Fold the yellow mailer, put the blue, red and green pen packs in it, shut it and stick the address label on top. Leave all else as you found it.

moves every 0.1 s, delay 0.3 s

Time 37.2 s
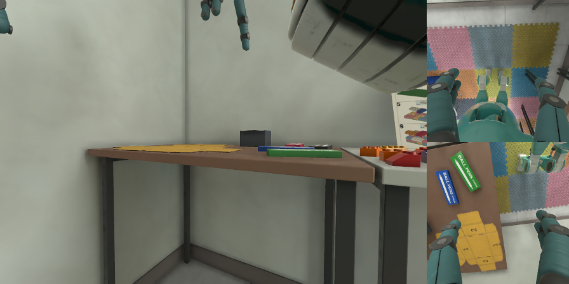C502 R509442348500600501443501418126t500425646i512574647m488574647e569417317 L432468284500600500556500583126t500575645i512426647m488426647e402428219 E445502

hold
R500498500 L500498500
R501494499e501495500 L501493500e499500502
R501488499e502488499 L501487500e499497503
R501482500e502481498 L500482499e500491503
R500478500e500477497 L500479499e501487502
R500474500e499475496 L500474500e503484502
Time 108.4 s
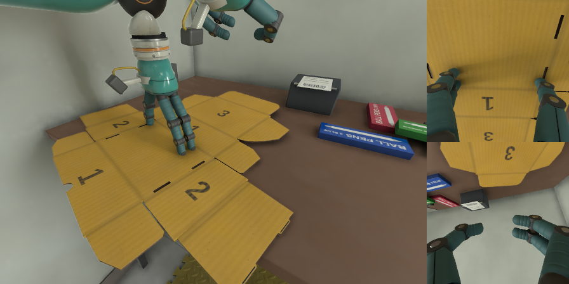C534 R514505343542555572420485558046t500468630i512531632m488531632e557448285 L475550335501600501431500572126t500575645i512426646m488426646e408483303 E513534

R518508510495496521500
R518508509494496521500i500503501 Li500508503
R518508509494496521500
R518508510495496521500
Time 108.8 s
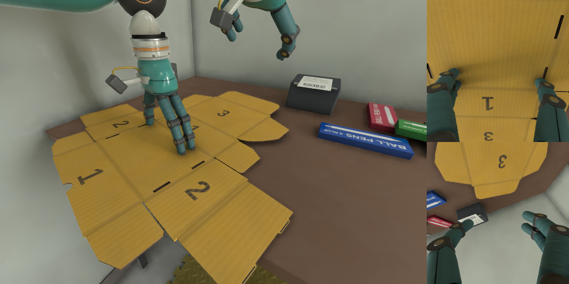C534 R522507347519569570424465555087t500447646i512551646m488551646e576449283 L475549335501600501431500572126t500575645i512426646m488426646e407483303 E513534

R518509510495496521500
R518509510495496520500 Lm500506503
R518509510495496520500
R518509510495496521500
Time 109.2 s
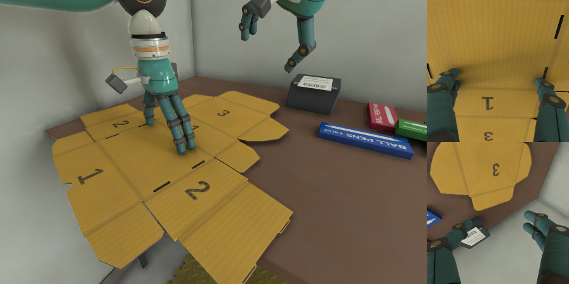C534 R529510350492576565435447554090t500446645i512553647m488553646e594454276 L475549335501600501431500572126t500575645i512426646m488426646e407483303 E513534

R517512510496496520500e519514484
R516516512498496518500 Lm500506502
R513527514504498514500
R511538515508500510500
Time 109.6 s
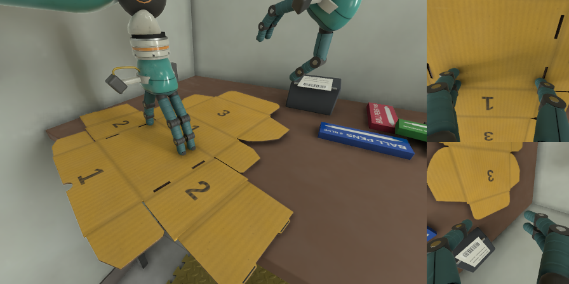C534 R536514354466574558450433555090t500446645i512553647m488553646e607461268 L475549335501600501431500572126t500575645i512426647m488426647e407483303 E513534

R509542516510500509500
R508539515510500508500
R505526509506500505500
hold
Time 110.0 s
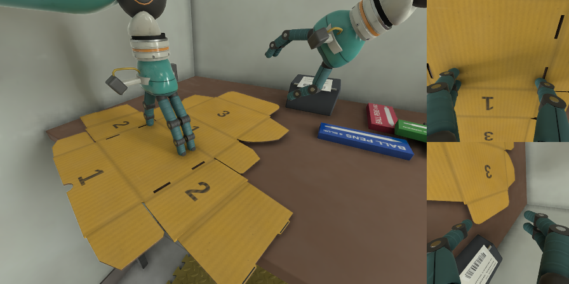C534 R542526359451561562462421548090t500446645i512553647m488553646e611472264 L475550335501600501431500572126t500575645i512426647m488426647e407483303 E513534

R500501503501500500500
hold
hold
hold
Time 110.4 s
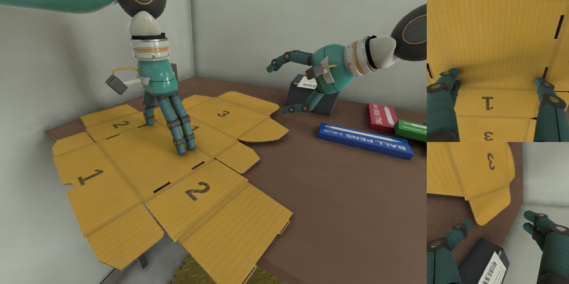C534 R544534362447553566468415542090t500446645i512553647m488553646e610483262 L475550335501600501431500572126t500575645i512426647m488426647e407483303 E513534

hold
R498510502 Lm500506502
R497517504
R498514503
Re499499502
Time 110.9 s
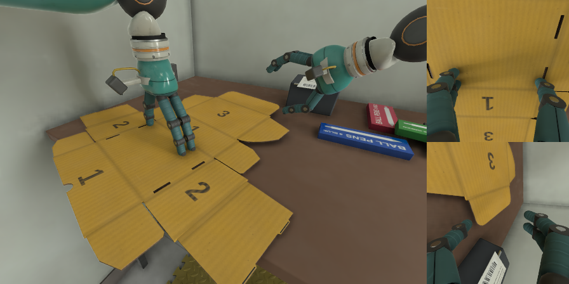C534 R544535363447553567467415541090t500446645i512553647m488553646e610483262 L475550335501600501431500572126t500575645i512426647m488426647e407483303 E513534

hold
R500502502
hold
hold
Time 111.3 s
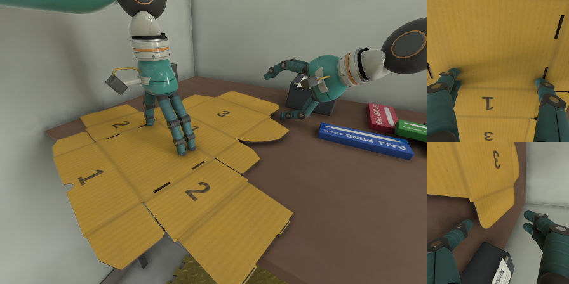C534 R543539363447553567467415541089t500447645i512553647m488553646e608485263 L475550335501600501431500572126t500575645i512426647m488426647e407483303 E513534

R496502505t500498500
R492502509
R490502511
R491502511
R491502511
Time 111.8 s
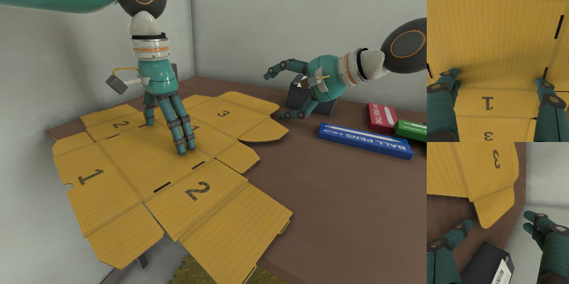C534 R542539364447553567467415542089t500447645i512553647m488553646e608485263 L475550335501600501431500572126t500575645i512426647m488426647e407483303 E513534

R492502510
R495502507t500497500 Li500509503
R498502504
hold
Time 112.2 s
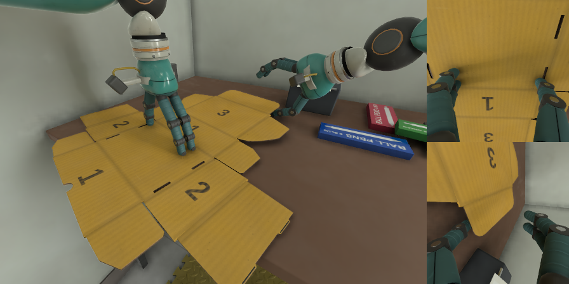C534 R538539368447553566467415542089t500447645i512553647m488553646e603486267 L475550335501600501431500572126t500575645i512426647m488426647e407483303 E513534

hold
R497486502 Lt500492503
R494469501
R493460499e509471502 Li500508504
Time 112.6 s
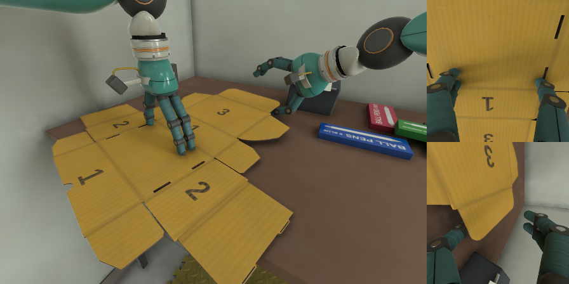C534 R537539369447553566467415542090t500446645i512553647m488553646e602487268 L475550335501600501431500572126t500576645i512426646m488426647e407483303 E513534

R493461495t500501501
R492462493t500502501
R490463492
R487465490t500503500
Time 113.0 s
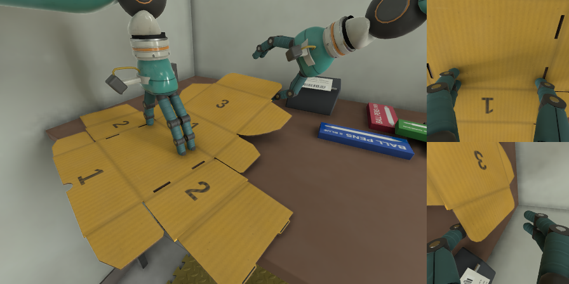C534 R535525368447553567467415542093t500443645i512553647m488553646e604479268 L475549335501600501431500572126t500575645i512426647m488426647e407483303 E513534

R485466488t500504500 Li500508502
R484467486
R482469485t500504500e501482500
R480472484 Lm500505502
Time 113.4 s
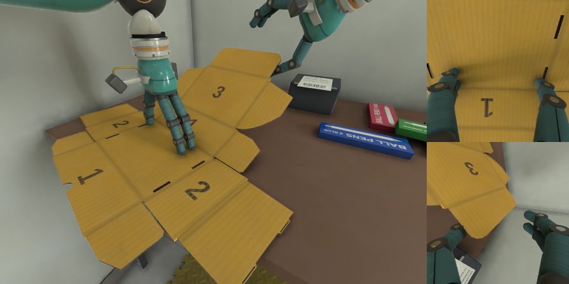C534 R530509363447553567467415542093t500443646i512553647m488553646e607470267 L475549335501600500431500572126t500575645i512426647m488426647e407483303 E513534

R480475484
R488486490
R496495498
hold
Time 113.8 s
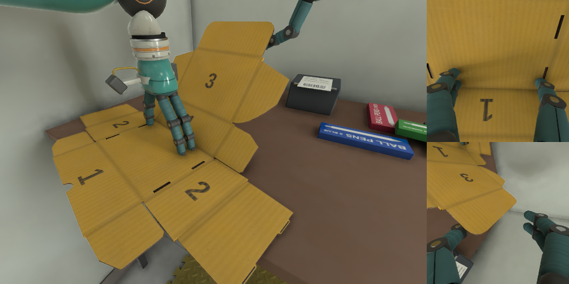C534 R522495355447553567467415541090t500446645i512553647m488553646e608463267 L475550335501600501431500572126t500575645i512426647m488426647e407483303 E513534

hold
Li500509503
hold
R499503502
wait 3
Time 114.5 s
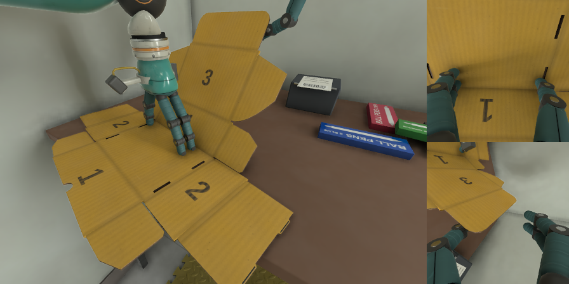C534 R520493353447553567467415541089t500446645i512553647m488553646e608461267 L475550335501600501431500572126t500575645i512426646m488426647e407483303 E513534

R508515512t500500501
R517528521
R520536524
R519536522
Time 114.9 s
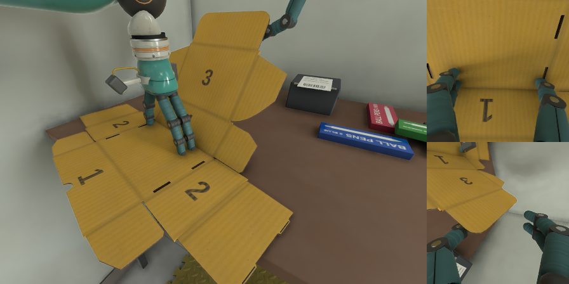C534 R520493354447553566467415541089t500447645i512553647m488553646e608462267 L475550335501600501431500572126t500576645i512426646m488426647e407483303 E513534

R517538520
R516539518500500500500t500500499
R514541515e493517503
R513540510t500495499i500504500m500504500
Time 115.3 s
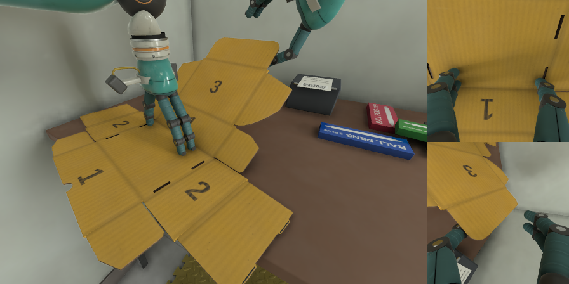C534 R529508363447553566467415542089t500447646i512553647m488553646e607468268 L475550335501600501431500572126t500576645i512426646m488426647e407483303 E513534

R520525494t500486500i500513500m500513501
R529510477499501501500t500479500i500521500m500520500
R530502471498506506500m500516500
R523503472496511512500 L498514498
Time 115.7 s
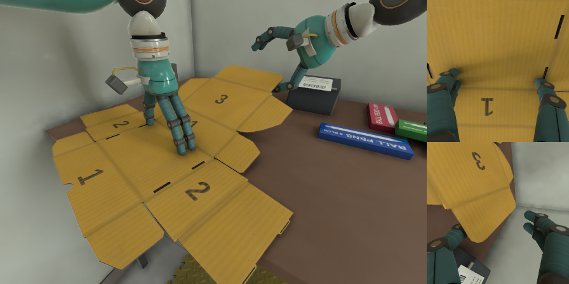C534 R535525367447553566467415541093t500444645i512555647m488555647e605476268 L475550335501600501431500572126t500575645i512426646m488426647e407483303 E513534

R516504476494516517500 L498506498
R512504479493520521500 L498498498
R512503480494522523500 L498496499t500492503i500508503m500504502
R512501479494522523500 Li500505502
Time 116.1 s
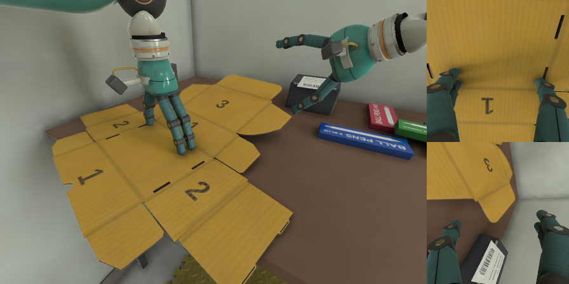C534 R546526355449549570483414548126t500425645i512574647m488574647e616478257 L475550335501600501431500572126t500575645i512426647m488426647e407483303 E513534

R513502479494522523500 Lt500500501i500496499m500497499
R513503480493522523500 Lt500505498i500493497m500496498
R512504479493522523500 Lt500506497i500493497
R512504479494522522500 Lt500505497
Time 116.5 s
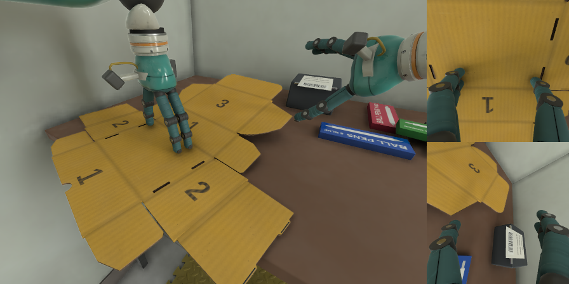C534 R552526346458541581527421554126t500425645i512574647m488574647e620499240 L474548335500600500432500573119t500568648i512434649m488430649e407482303 E513534

R512504479494522522500
R511503481494521521500
R507503488496513513500 Lt500501500i500499500
R502502496498505505500
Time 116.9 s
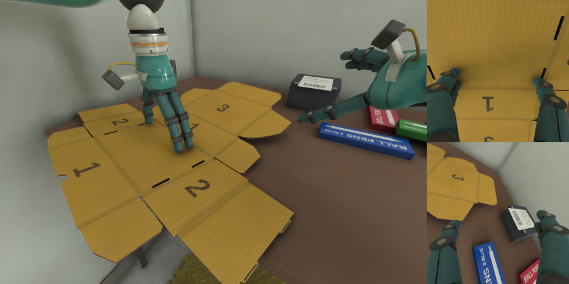C534 R558527337473537589568442545126t500425645i512574647m488574647e613519224 L474548334500600500432500573126t500574646i512427647m488427647e407482302 E513534

hold
hold
hold
hold
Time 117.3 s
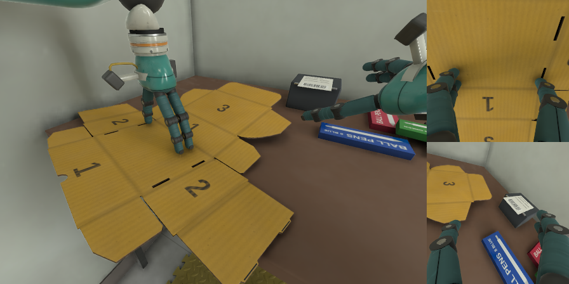C534 R561528332481538591583457535126t500425645i512574647m488574647e605529217 L474548334500600500432500573126t500575645i512426646m488426647e407482302 E513534

hold
R499500499
hold
R500501499
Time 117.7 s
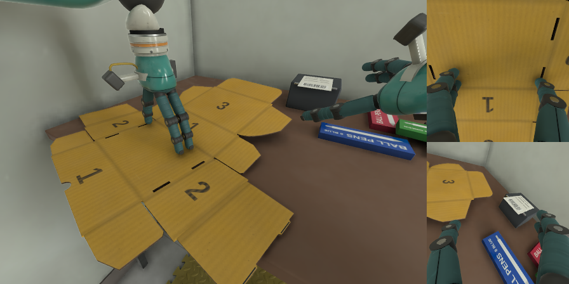C534 R561528332481538591583457535126t500425645i512574647m488574647e605529217 L474548334500600500432500573126t500575645i512426647m488426647e407482302 E513534

hold
R500501500
hold
hold
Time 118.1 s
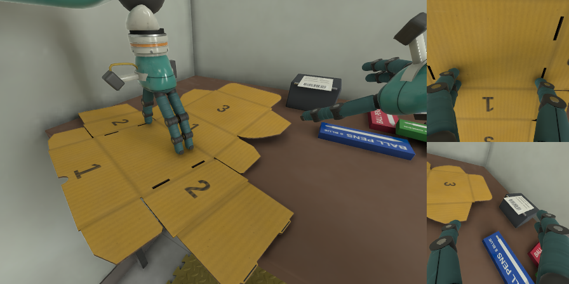C534 R561528332481538591583457536126t500425645i512574647m488574647e605529217 L474548334500600500432500573126t500575645i512426647m488426647e407482302 E513534

R500495500501500500500e494502498 L501496500
R500484501502500500500e479503496 L501485502501500500500e502497494
R500475501502500499500e468499494 L501475503502500499500e503493488
R500474501e465493494 L500476501e505489485
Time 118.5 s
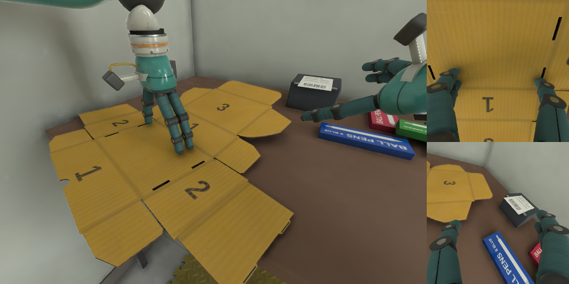C534 R561528332481538591583456535126t500425645i512574647m488574647e605529217 L474548334500600500432500573126t500575645i512426647m488426647e407482302 E513534

R499484500e468492493 L499485499e508491485
R499499499498500501500e471497493 L499497497498500501500e508501488
R500509498497500501500e478504495 L499507496e506509493
R500509499e489506498 L500508497
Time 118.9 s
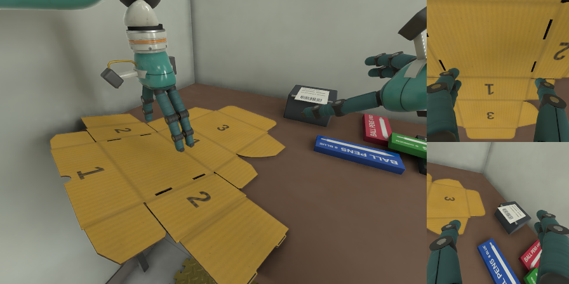C534 R561526332481535592582455534126t500425645i512574647m488574647e594538214 L474547335501600502432499573126t500575645i512426647m488426647e408488298 E513534

L500502500500500500500
hold
hold
R501506497499504504500 L486501496505501493500
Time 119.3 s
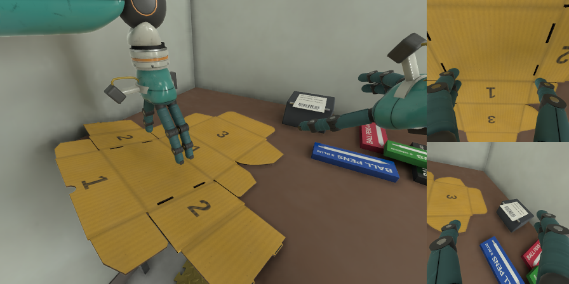C534 R561533331481538590583457536126t500425645i512574647m488574647e585542212 L474553333500600500432500573126t500575645i512426647m488426647e410493294 E513534

R502513494498507507500 L472504492510502486500
R502516492498509509500 L464505489512503483500
R502515492498509509500 L466505488512503483500
R503517492498509509500 L467505489512503483500
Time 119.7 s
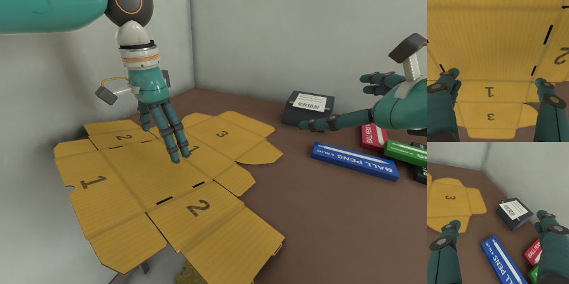C535 R561534330483538591586460533126t500425645i512574647m488574647e583542211 L470553332507600505433501574126t500575645i512426647m488426647e405493292 E513534

R504517493498509508500 L470506490512503484500
R502517497498507507500 L481508494507502490500
R501518501498505505500 L494512498
R500520506499503503500 L500515501500500499500
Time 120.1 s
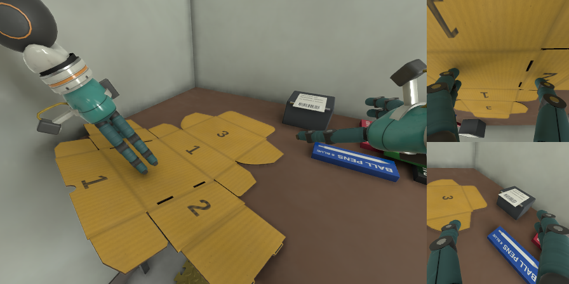C534 R562541327490539591594473522126t500425645i512574647m488574647e574547205 L456555328531592522437503577126t500575645i512426647m488426647e380492274 E513534

R499520509 L501515501
R497519510 L500514500
R498517509 L500513500
R499511506 L499511499
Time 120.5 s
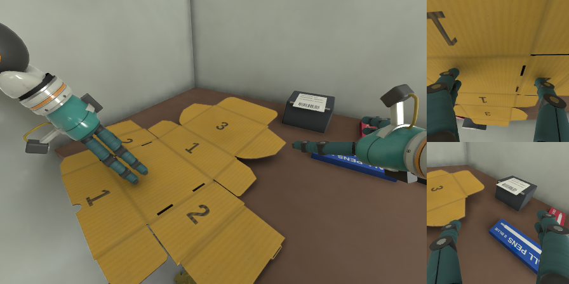C535 R563550328493540591597480516126t500425645i512574647m488574647e567548203 L453560327538589525438504579126t500575645i512426647m488426647e374492266 E513534

L499511499
hold
Li500502501
Lt500499501
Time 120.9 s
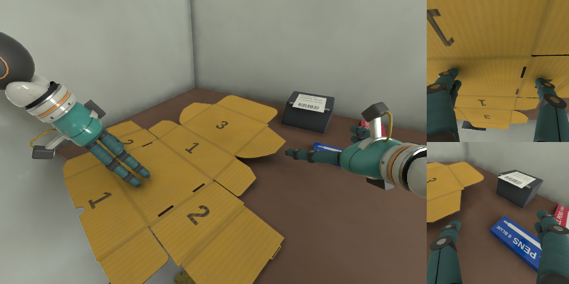C534 R562556331493540591597480516126t500425645i512574647m488574647e566548205 L453562328538589527438503579126t500576645i512425646m488426647e375494266 E513534

R500499502
R497501509 Li500503501
R492503521 L499513499t500498500
R484502528500499500500 L499514499
R476500526499496500500 Li500504502
R470497520500492499500
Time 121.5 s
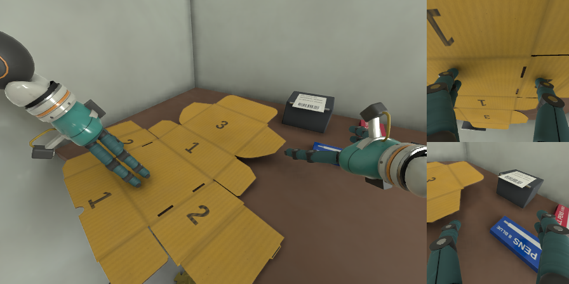C534 R562556332493540591597480516126t500425645i512574647m488574647e566548206 L453562328538589527438503579126t500576646i512425646m488426647e375494266 E513534

R467494514500487499500e514493518 Lt500498501
R469493508500486501500e519493514 Li500506503
R475494501500489503500e515495507
R479495497501492504500
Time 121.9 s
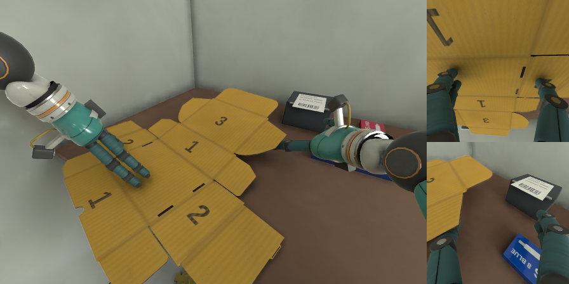C534 R552557342488541591595479522126t500425645i512574647m488574647e563546216 L453562328538589527438502579126t500576645i512424646m488426647e375494266 E513534

R480494497501492504500 Li500506503
R479495495501491506500 Lt500497502i500507503
R476496492502489508500
R476496491503487509500 Li500507502
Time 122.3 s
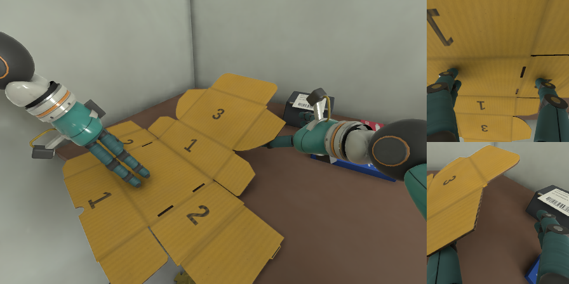C534 R540554343471539587591482538126t500425646i512574647m488574647e569544220 L453562328538589527438503579126t500576645i512424646m488426647e375494266 E513534

R478494494503485510500 Li500508502
R481491494502487509500
R481487490500490506500
R478486485500493503500t500497499
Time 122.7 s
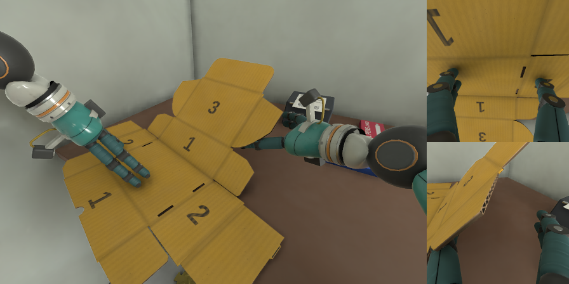C534 R530552339454532583585490552126t500426646i512574647m488574647e576542220 L453562328538589527438503579126t500576645i512425646m488426647e375494266 E513534

R477488482t500496498 Lt500496501i500509503
R477493480t500495498
R477498480499499500500t500494497 Li500509504
R477504480t500494497 Li500510504
